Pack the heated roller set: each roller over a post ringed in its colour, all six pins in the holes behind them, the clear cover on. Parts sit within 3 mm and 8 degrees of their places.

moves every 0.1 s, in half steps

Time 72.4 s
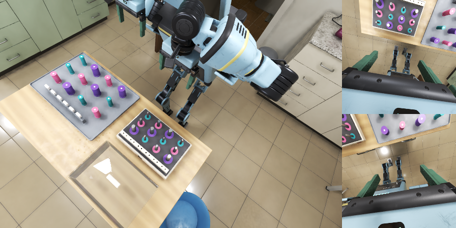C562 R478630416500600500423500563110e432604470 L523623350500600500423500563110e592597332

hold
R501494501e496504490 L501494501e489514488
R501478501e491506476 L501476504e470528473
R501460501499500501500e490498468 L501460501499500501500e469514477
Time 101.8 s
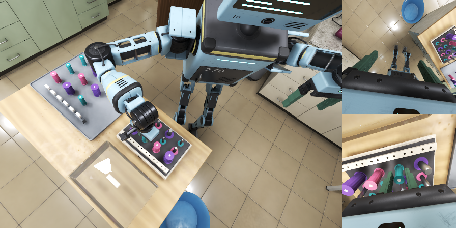C562 R498688316500600500422500563032e451638377 L622608320500600500400500501110e685590345

hold
R500486500
R500462500
R494438505
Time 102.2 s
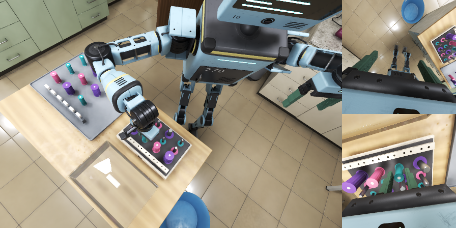C562 R498685316500600500422500563032e451637377 L622608320500600500400500501110e685590345

R484422515
R464430535
R441460557
R426484570500500500508
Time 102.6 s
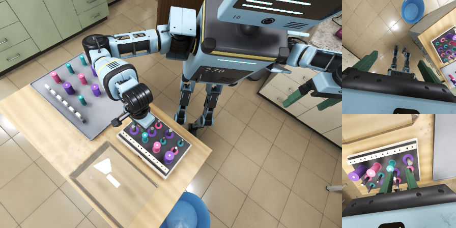C562 R490671323500600500422500563032e448633385 L622608320500600500400500501110e685590345

R420496575
R421498574500500500511
R421500574
R421500574503500500507
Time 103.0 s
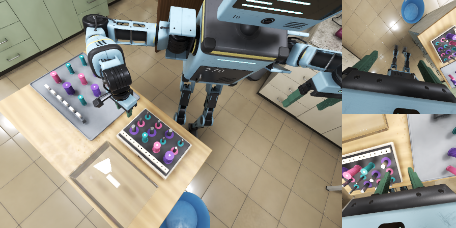C562 R473671340500600499422501563047e444629410 L622608320500600500400500501110e685590345

R421500574e506486602
R423500573500500500507e512496600
R421500574
R421502574501500501503
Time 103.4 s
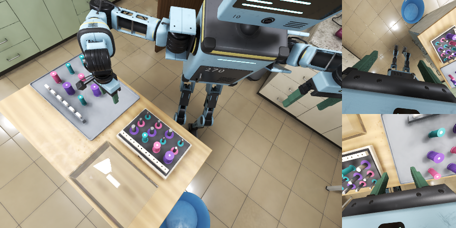C562 R456670356501600499422501563061e447627432 L622608320500600500400500501110e685589345

R423504576
R423508573
R424520571e528500564
R433538563e524504551
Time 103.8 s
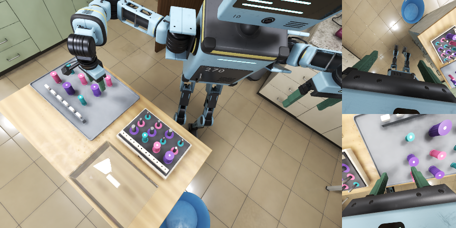C562 R442672370500600500422500563064e453625447 L622608320500600500400500501110e685590345

R447558551e519506539
R464564532
R484558515
R497540503
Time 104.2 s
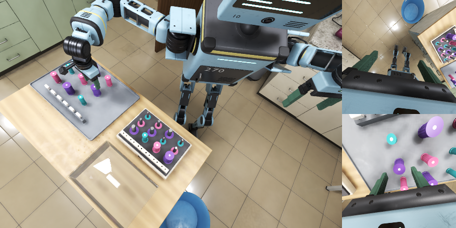C562 R432686380500600500422500563064e455626452 L622608320500600500400500501110e685590345

R500518500
hold
hold
R500522500500500500496
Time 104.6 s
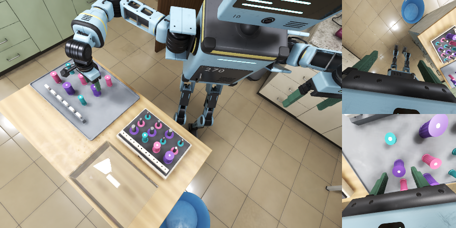C562 R432688380500600500422500563064e455626452 L622608320500600500400500501110e685590345

R501546499500500500486
R500552497e497512497
R499544499
R500526500
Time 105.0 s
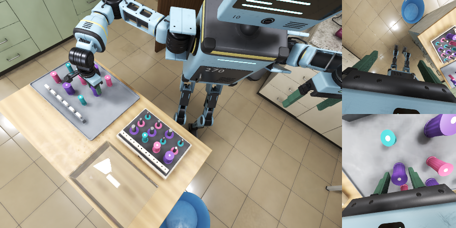C562 R432697380500600500422500563050e455628451 L622608320500600500400500501110e685590345

hold
hold
R500498500500500500476
hold
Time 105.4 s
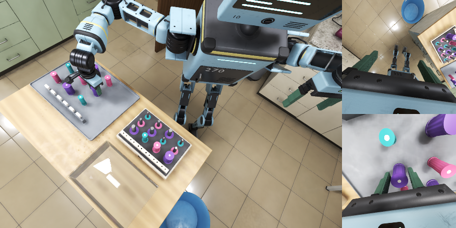C562 R432699380500600500422500563041e455628451 L622608320500600500400500501110e685590345

hold
hold
R500496500
R500474500
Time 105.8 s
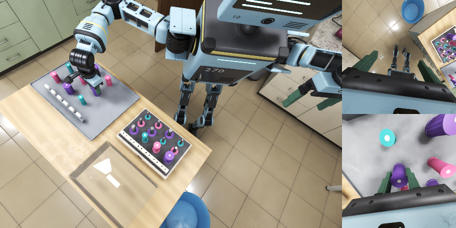C562 R432698380500600500422500563037e455628451 L622608320500600500400500501110e685590345

R500448500
R500422500
R501406499e503494506
R510400491e497496497
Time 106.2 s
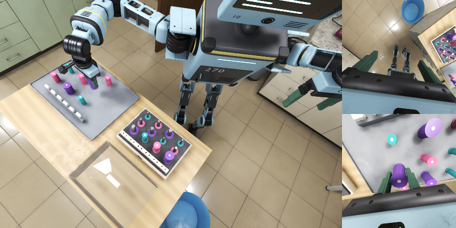C562 R432680379500600500422500563037e455626453 L622608320500600500400500501110e685590345

R524406478e491494484
R545432457
R564458436
R573480426
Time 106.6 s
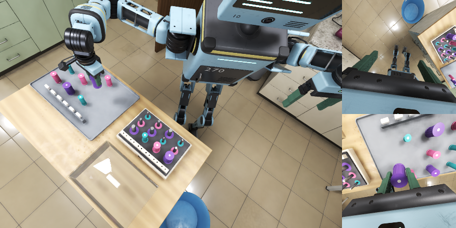C562 R441667371500600500422500563037e452625446 L622608320500600500400500501110e685590345

R577494424
R577500424499500499500
R577500424
R577500424
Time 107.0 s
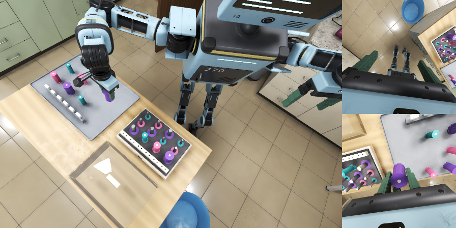C562 R459667352500600500422500563037e446625429 L622608320500600500400500501110e685590345

R577500424
R577500424
R576502426
R571506430
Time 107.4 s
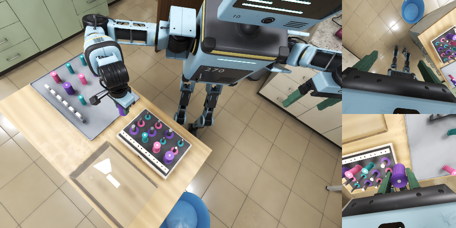C562 R476667336500600500422500563037e444629406 L622608320500600500400500501110e685590345

R565514435
R548522451
R528528472
R512520489
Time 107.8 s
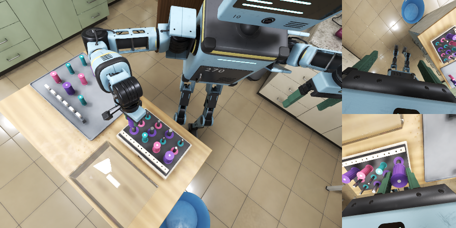C562 R484671327500600500422500563037e446633391 L622608320500600500400500501110e685590345

hold
hold
R500500500
R500502500
R500512500
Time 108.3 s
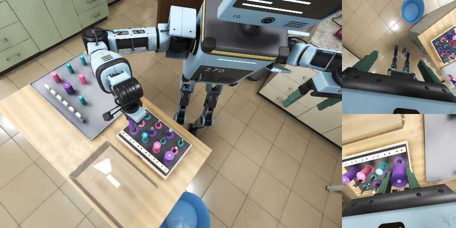C562 R485672327500600500422500563037e446633391 L622608320500600500400500501110e685590345

R500526500
R500540500
R499548499
R500550500
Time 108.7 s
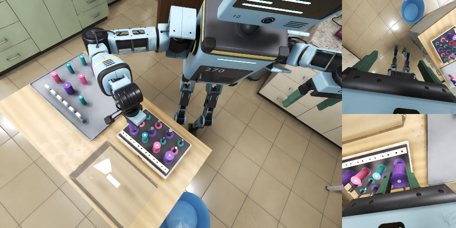C562 R485679327500600500422500563037e446635392 L622608320500600500400500501110e685590345

R500546500
R500538500
R500528500
R500514500
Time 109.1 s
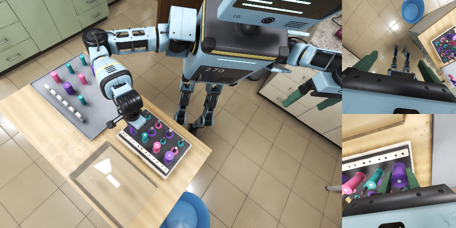C562 R485689327500600500422500563037e446636393 L622608320500600500400500501110e685590345

R500504500
hold
hold
R500500500500500500510
R500500500500500500509
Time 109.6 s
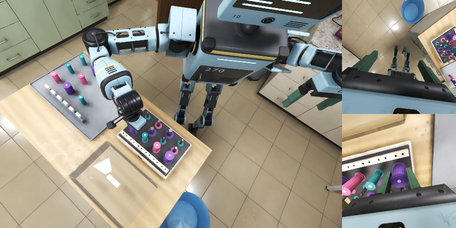C562 R485689327500600500422500563039e446636393 L622608320500600500400500501110e685590345

hold
hold
R500486500
R500460500
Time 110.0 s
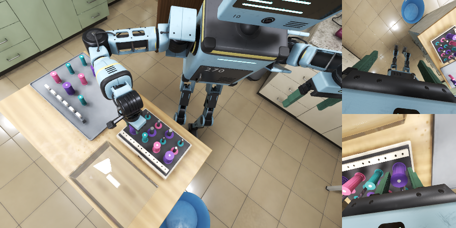C562 R485688327500600500422500563046e446636393 L622608320500600500400500501110e685590345

R495434507
R489418518
R477428540
R460456569
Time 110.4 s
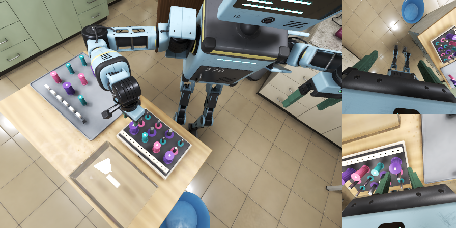C562 R482673331500600500422500563046e445632397 L622608320500600500400500501110e685590345

R448482588500500500503e489470610
R444494596e500476622
R444500596e510482626
R445500594
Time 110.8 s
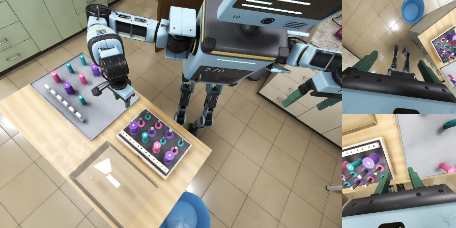C562 R471670351500600499422501563049e445627423 L622608320500600500400500501110e685590345

R445502594503500500505
R445500594
R445500594e544494608
R445502594500500500500e550502600
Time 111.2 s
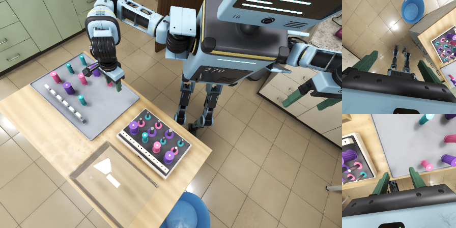C562 R459671371500600500422500563054e453623448 L622608320500600500400500501110e685590345

R445510594e555502593
R446522589e556504582
R452542578e549508563
R463564561e539512546
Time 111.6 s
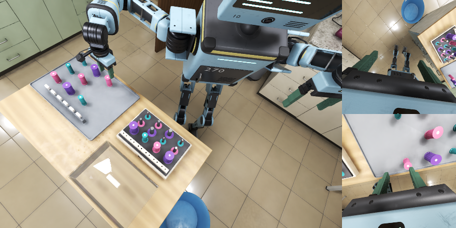C562 R448676391501600500422501563054e465625466 L622608320500600500400500501110e685590345

R477568537e523514525
R491560517e508512509
R498540504e501508504
R500518500
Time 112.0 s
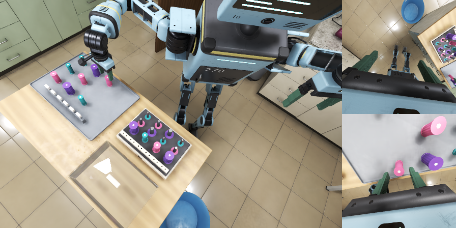C562 R445688396501600500422501563054e468627469 L622608320500600500400500501110e685590345

hold
hold
hold
R500518500500500500497
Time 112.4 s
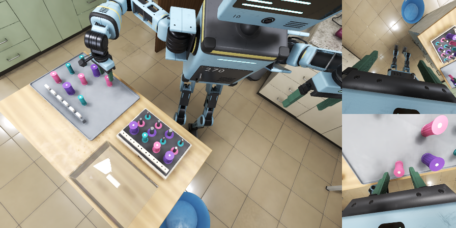C562 R445689396500600500422500563054e468627469 L622608320500600500400500501110e685590345

R500538500500500500488
R500542500
R500536500
R500522500
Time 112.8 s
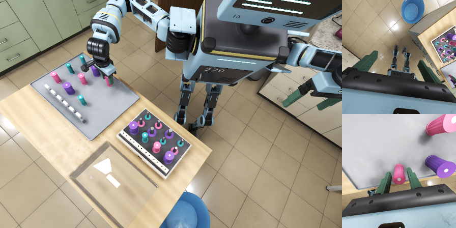C562 R445698396500600500422500563042e467628468 L622608320500600500400500501110e685590345

Re500508500
hold
R500498500500500500476
hold
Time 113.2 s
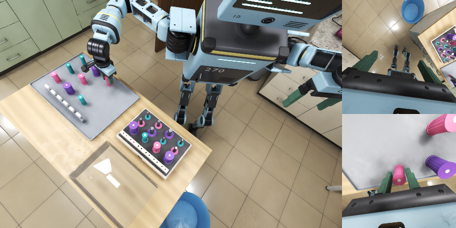C562 R445698396500600500422500563031e467629468 L622608320500600500400500501110e685590345

R500500500
hold
R500496500
R500474500
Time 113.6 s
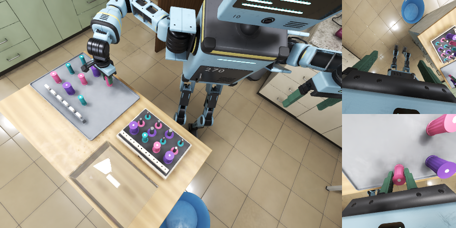C562 R445698396500600500422500563029e467629468 L622608320500600500400500501110e685590345

R500446500
R500418500e507486507
R503402497e504486504
R513402485e493484493
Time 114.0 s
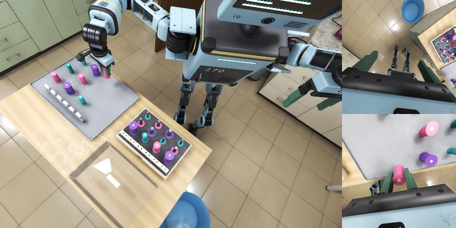C562 R445681396500600500422500563029e468626469 L622608320500600500400500501110e685590345

R530410470
R551436449
R567464431
R575486421500500500500e448494428
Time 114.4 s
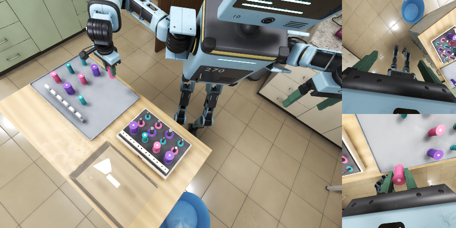C562 R457667383500600500422500563029e462622461 L622608320500600500400500501110e685590345

R577496419e446502417
R577500419e446504405
R577502419e450506394
R576500420e456512383
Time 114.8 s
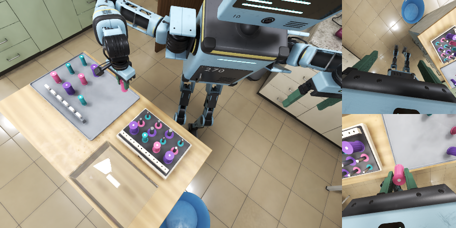C562 R471666368499600500422499563029e450622441 L622608320500600500400500501110e685590345

R576500420
R576500420
R577500422
R576500420499500499500
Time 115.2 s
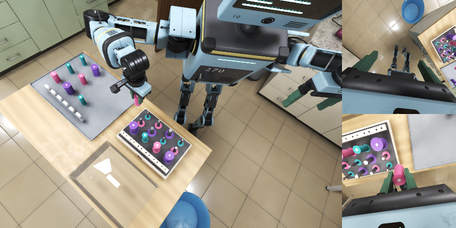C562 R488666350499600500422499563029e444627411 L622608320500600500400500501110e685590345

R576500420
R576500420
R577500422
R577500422e547518382
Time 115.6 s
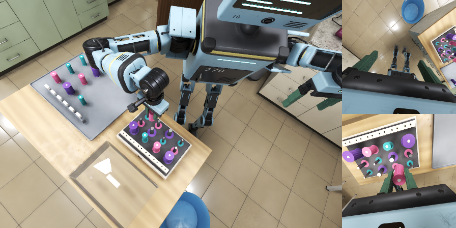C562 R506667331500600500422500563029e450635381 L622608320500600500400500501110e685590345

R577500422e552502393
R577500422e554482405
R575502421e559478414
R572504424e560488424
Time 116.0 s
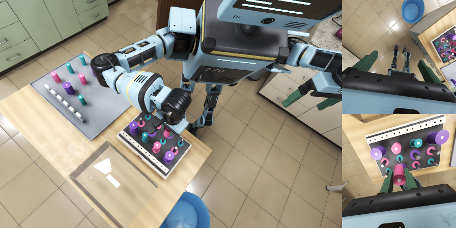C562 R523667314500600500422499563029e462633359 L622608320500600500400500501110e685590345

R566514432e558490436
R546526450e539490459
R528528469e519496480
R510520488
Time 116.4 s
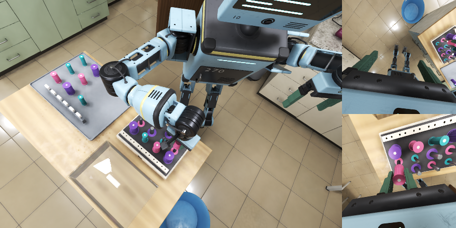C562 R532672304500600500422500563029e471632349 L622608320500600500400500501110e685590345

hold
R500500500
hold
R500502500
R500512500
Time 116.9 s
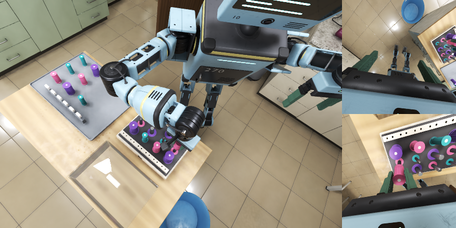C562 R532672304500600500422500563029e471632349 L622608320500600500400500501110e685590345

R497526500
R497540500
R500546500
R500548500
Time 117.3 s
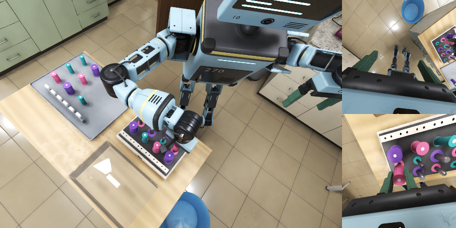C562 R532680304500600500422500563029e471636349 L622608320500600500400500501110e685590345

R500546500
R500538500
R500526500
R500514500
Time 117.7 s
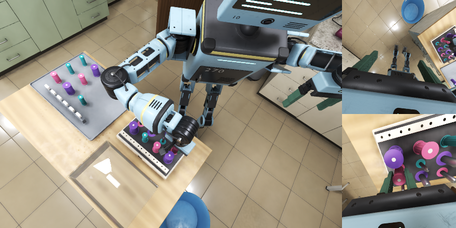C562 R532688304500600500422500563029e471640350 L622608320500600500400500501110e685590345

hold
hold
R500502500500500500510
R500502500500500500509
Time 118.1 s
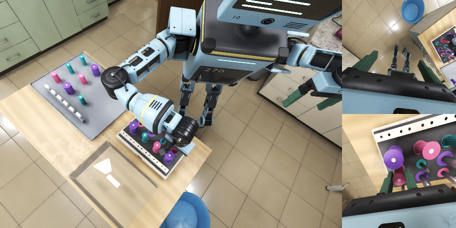C562 R532689304500600500422500563037e471640350 L622608320500600500400500501110e685590345

hold
hold
R500484500
R500458500
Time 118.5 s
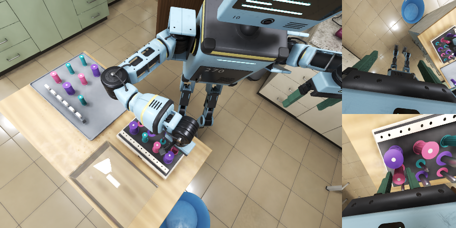C562 R532688304500600500422500563038e471639350 L622608320500600500400500501110e685590345

R491436502e493466504
R478422512
R455430525
R427460539
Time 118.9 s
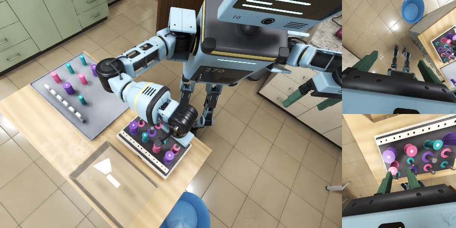C562 R527673307500600499422500563038e467633353 L622608320500600500400500501110e685590345

R407484547
R403496551
R403500551500500500503
R404500549
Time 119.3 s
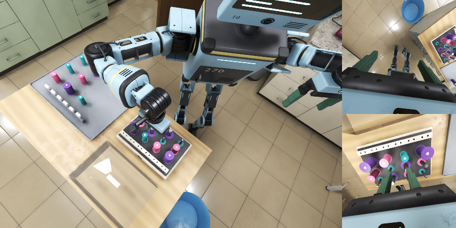C562 R504671319500600499422501563041e454632371 L622608320500600500400500501110e685590345

R404500549501500501504
R404500549
R404500549
R406500551
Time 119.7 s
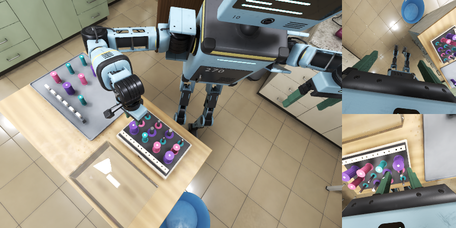C562 R486671328500600499422500563043e446631392 L622608320500600500400500501110e685590345

R406500551500500500504
R404500549
R403500551
R404500549
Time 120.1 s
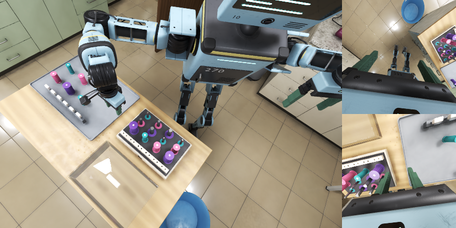C562 R462671341500600499422501563047e444629412 L622608320500600500400500501110e685590345

R404500549501502501503e504500567
R403500551
R404500549
R404504549
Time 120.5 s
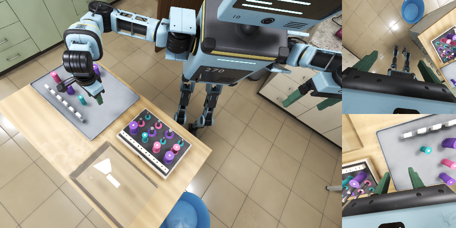C562 R442671352500600500422501563050e446628426 L622608320500600500400500501110e685590345

R404510549
R406520548e508500533
R417538543e506506524
R436560534
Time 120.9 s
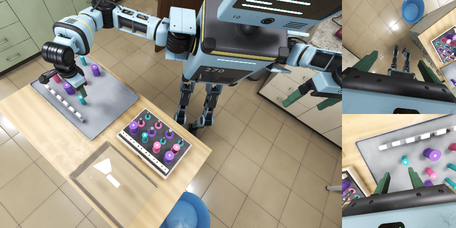C562 R423677362501600500422501563050e447628434 L622608320500600500400500501110e685590345

R459566521
R481558509
R494538503
R500518500
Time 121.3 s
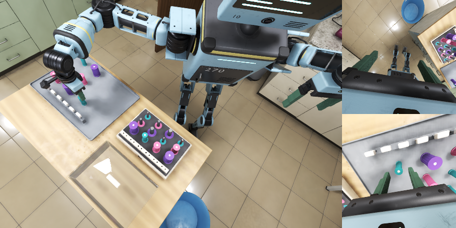C562 R419688364500600500422500563050e448628435 L622608320500600500400500501110e685590345

hold
hold
hold
R501520499500498500496
R501542499500498500486
